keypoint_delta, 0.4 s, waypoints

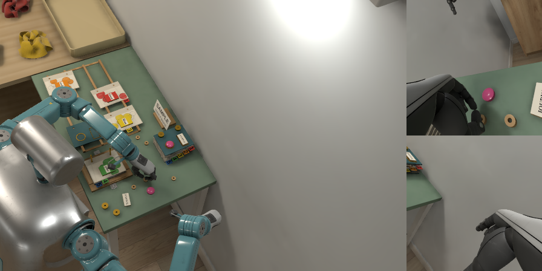R 197 1491 629, 0 100 0, 77 0 64, 72, tips 15 -12 123, 16 106 124, 6 44 74. L -35 1631 888, 0 100 0, -97 0 25, 0, tips 18 -37 107, 19 -57 108, 7 -44 74. Base. Camera 1665, 10 82 56, 99 -12 0

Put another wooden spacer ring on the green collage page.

R500500500503500503497500497t500500500i500500500m500500500 L502502505495500500505500501t500504500i499496500m500500500 B500500500
